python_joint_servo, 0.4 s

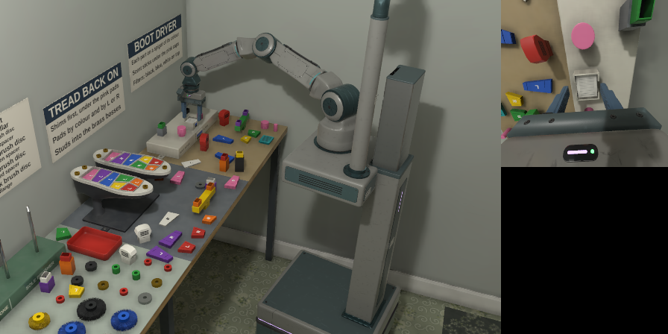R joints 19 71 37 56 -39 64 -86, 738 -40 100, 0 1 -100, 98 17 0, 59. Torso joints 587. Base. Camera -549 1709 1174, 42 -74 -52, -86 -51 3
arm.servo_j([0.340, 1.239, 0.647, 0.979, -0.675, 1.109, -1.501])
arm.gripper.move(0.059)
torso.move(0.587)
base.move(0.000, 0.000, 0.000)

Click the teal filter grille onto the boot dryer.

arm.servo_j([0.527, 1.040, 0.663, 1.404, -0.699, 0.943, -1.427])
arm.gripper.move(0.069)
base.move(0.000, 0.000, -0.001)
